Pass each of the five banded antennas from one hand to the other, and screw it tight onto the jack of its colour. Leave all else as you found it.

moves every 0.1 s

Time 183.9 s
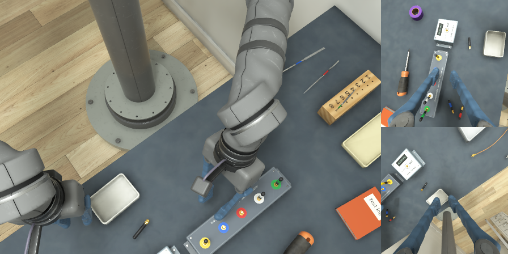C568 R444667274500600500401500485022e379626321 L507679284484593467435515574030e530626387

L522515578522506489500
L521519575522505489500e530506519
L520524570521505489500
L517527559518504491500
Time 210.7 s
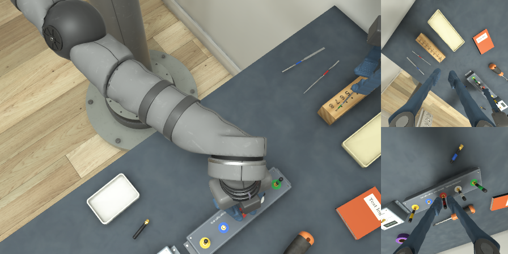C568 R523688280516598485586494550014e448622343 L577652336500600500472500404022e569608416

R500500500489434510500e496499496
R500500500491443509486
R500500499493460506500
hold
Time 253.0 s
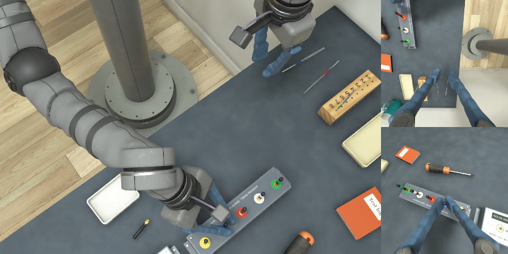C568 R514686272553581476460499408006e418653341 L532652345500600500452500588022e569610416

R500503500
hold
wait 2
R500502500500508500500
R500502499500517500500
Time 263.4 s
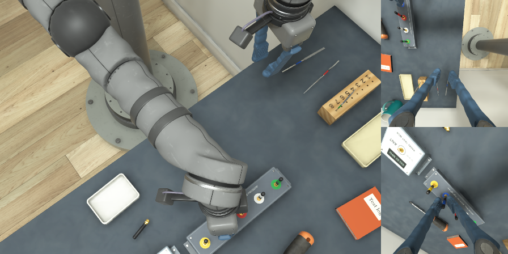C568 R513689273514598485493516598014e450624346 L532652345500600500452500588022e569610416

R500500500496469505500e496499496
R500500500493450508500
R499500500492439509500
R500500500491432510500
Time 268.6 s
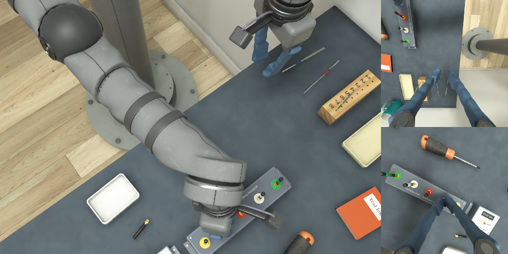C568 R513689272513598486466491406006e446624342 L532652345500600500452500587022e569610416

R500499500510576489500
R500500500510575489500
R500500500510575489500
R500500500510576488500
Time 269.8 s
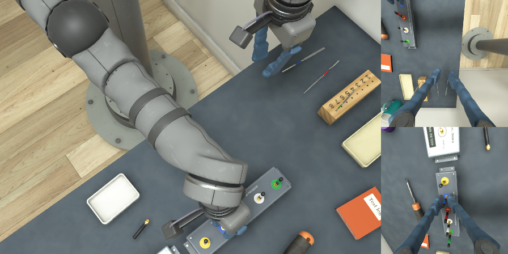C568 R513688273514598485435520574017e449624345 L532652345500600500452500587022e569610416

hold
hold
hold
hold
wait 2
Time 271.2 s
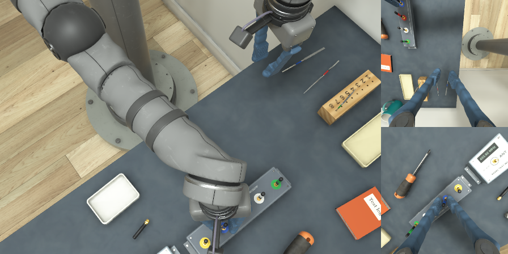C568 R513689273514598485402511483014e447625343 L532652345500600500452500588022e569610416

R500500500490424511500
R500500500490424511500
R500500500490424511500
R500500500489424511500
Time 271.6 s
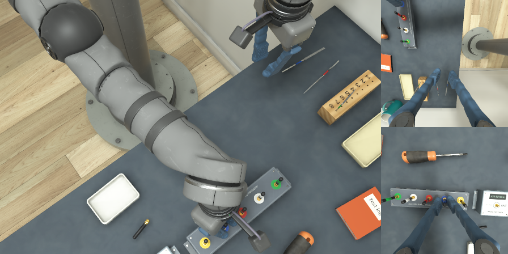C568 R513689273514598486445496417014e446624342 L532652345500600500452500588022e569610416

R500500500489424511500
R500500500489424511500
R500500500489425512500
R500500500490425512500
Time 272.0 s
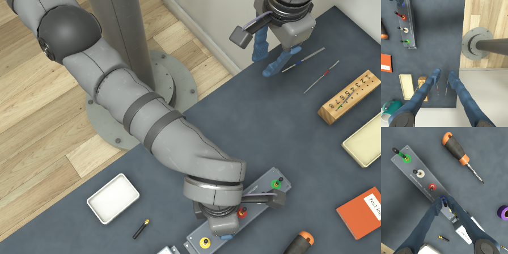C568 R513688273514598485523482404014e446624342 L532652345500600500452500588022e569610416

R500500500490424512500
R500500500490424511500
R500500500490424511500
R500500500489424511500
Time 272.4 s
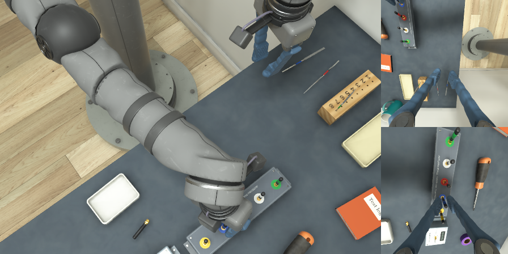C568 R513688273513598486586481453014e445623341 L532652345500600500452500588022e569610416

R500500500489424511500
R500500500489424511500
R500500500490424511500
R500500500490425511500
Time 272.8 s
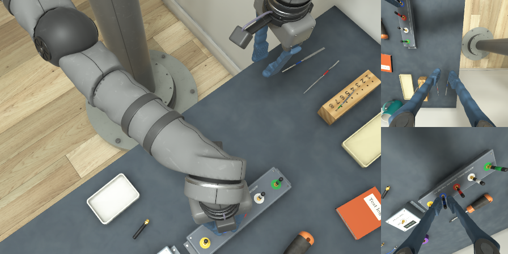C568 R513689273513598485594492532014e444624341 L532652345500600500452500588022e569610416

R500500499491431510500
R500500499492440509486
R500500499494459506500
R500500500
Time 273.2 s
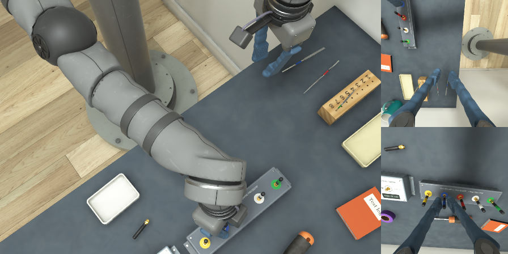C568 R513688273513598485554505584014e444623340 L532652345500600500452500588022e569610416

R500500500499490501500
hold
hold
R500500501500503500500
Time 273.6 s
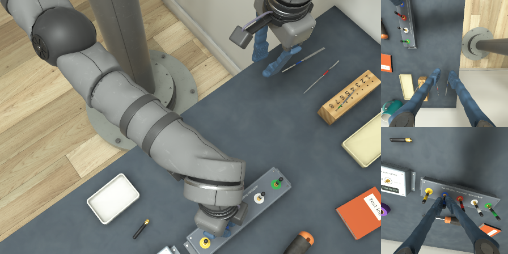C568 R513688272514598486546506588006e444623340 L532652345500600500452500588022e569610416

R500500501502516498500
R500500501504532496500
R500500500507550492500
R500500500509563490500
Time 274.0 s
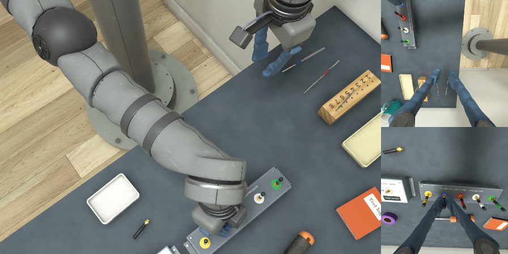C568 R513688272513598485567502574006e444623340 L532652345500600500452500588022e569610416

R500500501510571489500
R500500501511575489500
R500500501511575489500
R500500501511576489500
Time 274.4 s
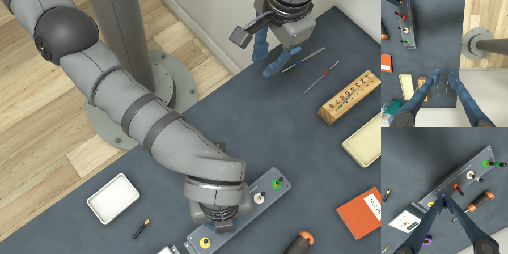C568 R513688272513598485599487506006e445623341 L532652345500600500452500588022e569610416

R501500501510576489500
R501500501510576488500e500501500
R501500500510576488500
R501500500510576488500
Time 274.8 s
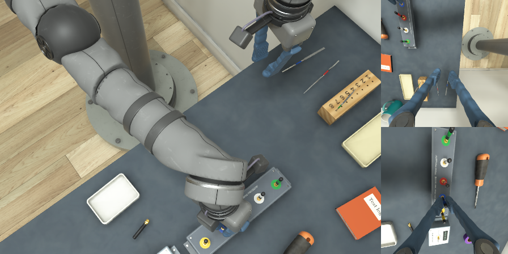C568 R513688272513598485570480431007e445623341 L532652345500600500452500588022e569610416

R501500500511576488500
R501500500510576488500
R501500500510576488500
R500500500510576488500
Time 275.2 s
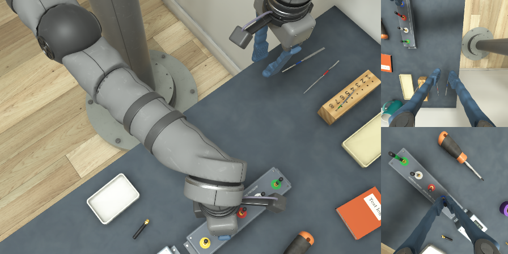C568 R513688272513598485506485401007e446624342 L532652345500600500452500588022e569610416

R500500500510576488500
R500500500511575489500
R501500500511575489500
R501500500511576489500
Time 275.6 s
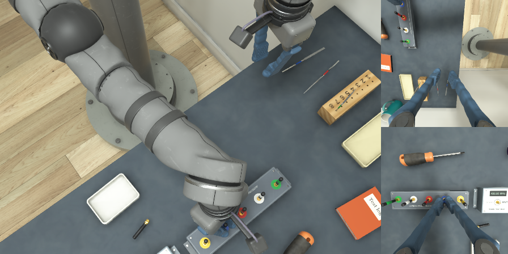C568 R513689272513598485432499427006e447623343 L532652345500600500452500587022e569610416

R500500500510576489500
R500500500510576488500
R500500500510576488500
R501500500510575488500
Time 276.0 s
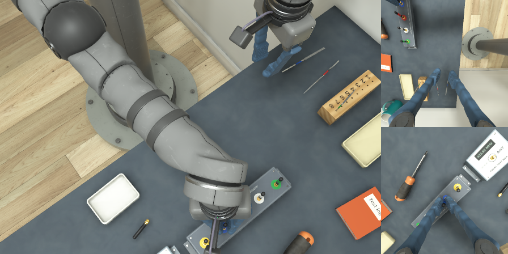C568 R513689272513598485402515510007e448624344 L532652345500600500452500588022e569610416

R501500500510569489500
R501500500508560491510
R500500500506541493507
R500500500503524496500
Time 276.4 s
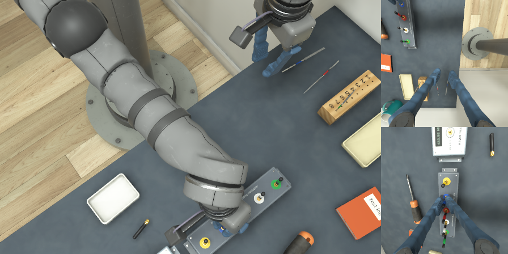C568 R513689273513598486431519570007e449623344 L532652345500600500452500588022e569610416

R500500500501510498500
hold
hold
hold
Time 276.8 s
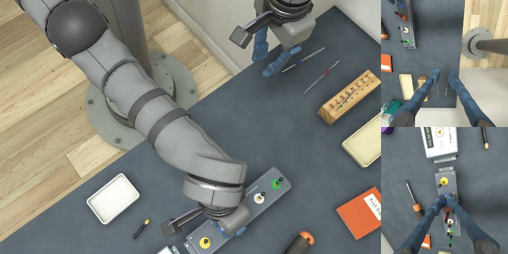C568 R513688273514598485438520576014e449624344 L532652345500600500452500588022e569610416

hold
R500500500498484502500
R500500500496467505500
R500500500493448508500
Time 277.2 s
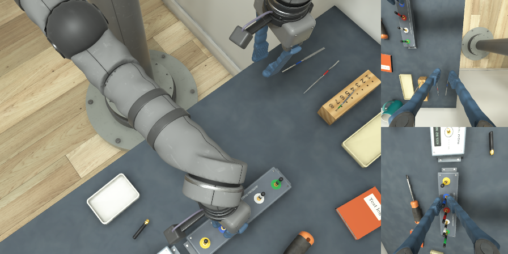C568 R513689273514598486424520562014e448624344 L532652345500600500452500588022e569610416

R500500500491436510500
R500500500490429510500
R500500500490426511500
R500500500490425511500
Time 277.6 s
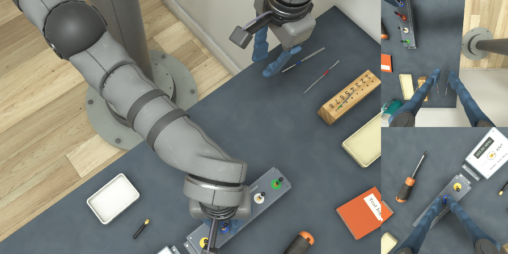C568 R513689273514598485401513493014e448624344 L532652345500600500452500588022e569610416

R500500500490425511500
R500500500490424511500
R500500500489424511500
R500500500489424511500
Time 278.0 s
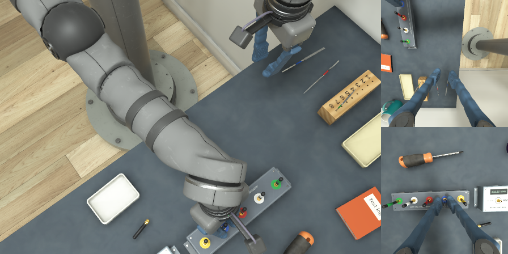C568 R513688273514598486429499429014e447624343 L532652345500600500452500588022e569610416

R500500500489424511500
R499500500490424512500
R500500500490424512500
R500500500490425512500e496496495
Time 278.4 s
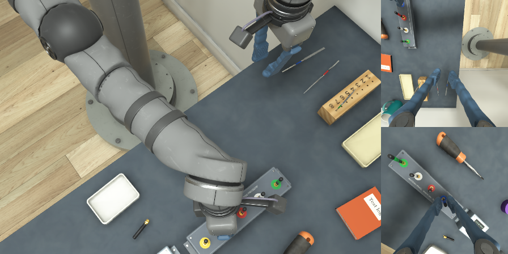C568 R513689273513598486513484402014e446624342 L532652345500600500452500588022e569610416

R500500500489424511500
R500500499489424511500
R500500500490424511500
R500500500490424511500
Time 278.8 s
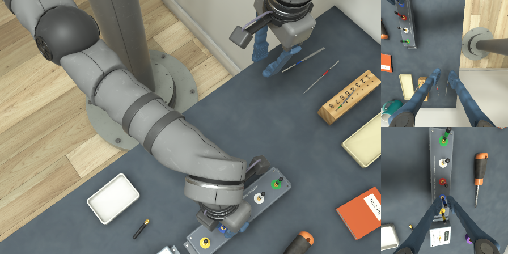C568 R513689273513598485581481445014e445624341 L532652345500600500452500588022e569610416

R500500500490424511500
R500500500490424511500
R500500500489424511500
R500500500489424511500
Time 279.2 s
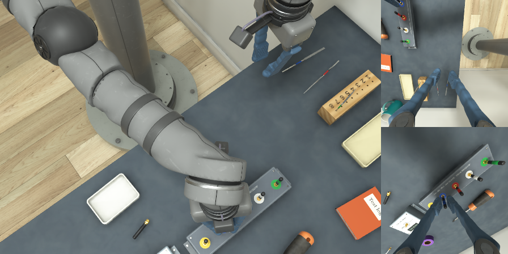C568 R513688273514598485597490523014e444623340 L532652345500600500452500588022e569610416

R500500500490426511500
R500500500491431510500
R500499500492440509486
R500500500494458506500
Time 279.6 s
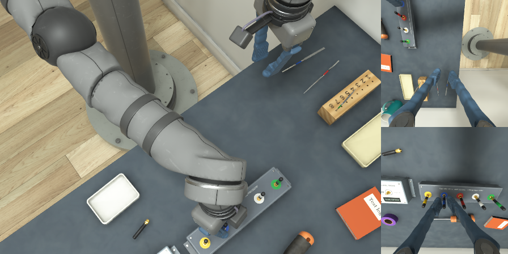C568 R513688273514598486558504581014e444623340 L532652345500600500452500588022e569610416

hold
hold
hold
hold
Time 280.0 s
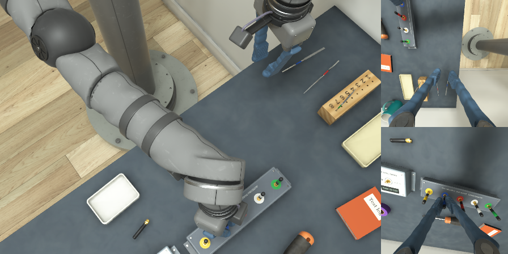C568 R513689273514598485547507588006e443623340 L532652345500600500452500588022e569610416

R500500500500502500500
R500500500502516498500
R500500500505532495500
R501500500507550492500
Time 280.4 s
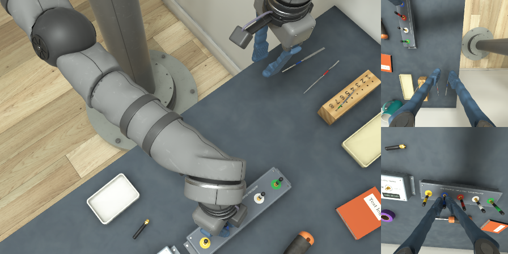C568 R513689272513598485562503578006e444623340 L532652345500600500452500588022e569610416

R501500500509563490500
R500500500510571490500
R500500500510574489500
R500500500510575489500
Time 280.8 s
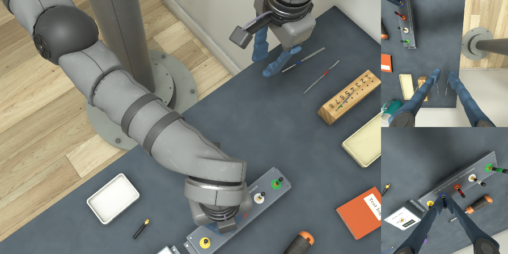C568 R513689272513598485598489516006e445623341 L532652345500600500452500587022e569610416

R501500500510576488500
R501500500511576488500
R501500500511576488500
R500500500511576488500
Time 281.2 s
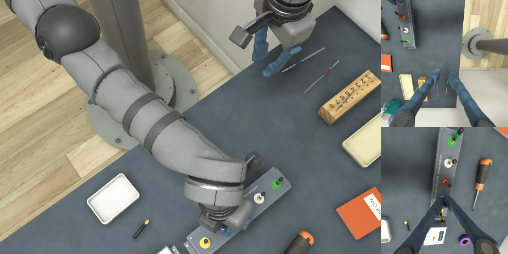C568 R513689273513598486583481447007e445623341 L532652345500600500452500588022e569610416

R500500500510576489500
R500500500510576489500
R500500500510576489500
R500500500510576489500
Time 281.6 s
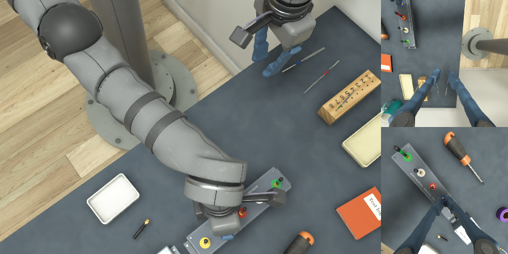C568 R513689273513598486506485401007e446623342 L532652345500600500452500587022e569610416

R500500500510576488500
R500500500510576488500
R500500500510576488500e500501500
R500500500511576489500
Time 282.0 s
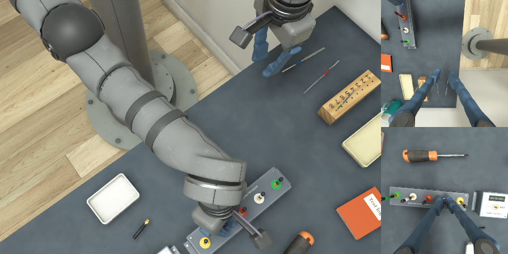C568 R513689272514598485439496421006e447625343 L532652345500600500452500588022e569610416

R500500500511576489500
R500500501511576488500
R500500501510576488500
R500500501510575488500
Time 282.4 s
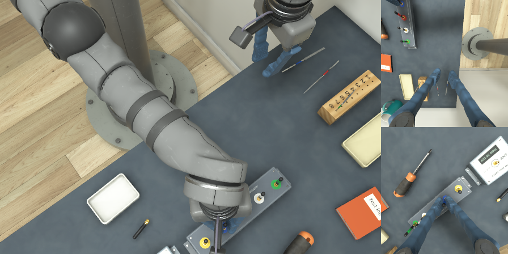C568 R513689272513598485401513500006e447624343 L532652345500600500452500588022e569610416

R501500501510574488500
R501500500510569489500
R501500500509560491510
R501500500506542493507
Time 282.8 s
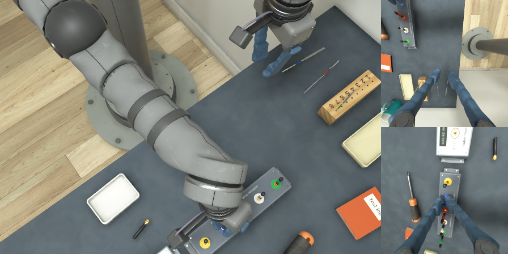C568 R513689272513598486427519566007e448623344 L532652345500600500452500588022e569610416

hold
hold
hold
R500500500
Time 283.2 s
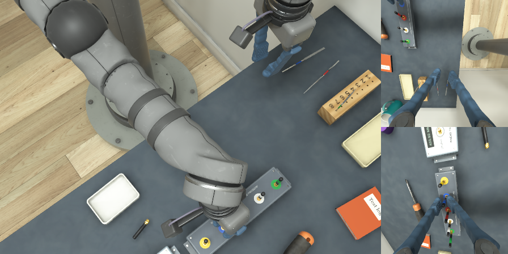C568 R513688273514598485438520576014e448624344 L532652345500600500452500587022e569610416

hold
hold
hold
R500501500498484503500
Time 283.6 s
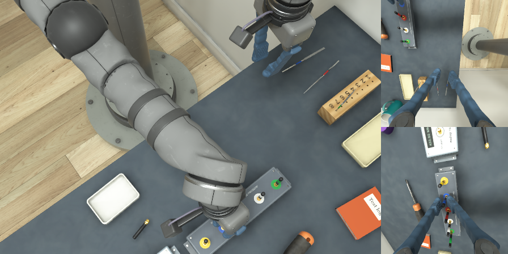C568 R513688273514598485437520575014e448624344 L532652345500600500452500588022e569610416

R500501500495468505500
R500502500493449508500
R499502500491437509500
R499503500490429511500
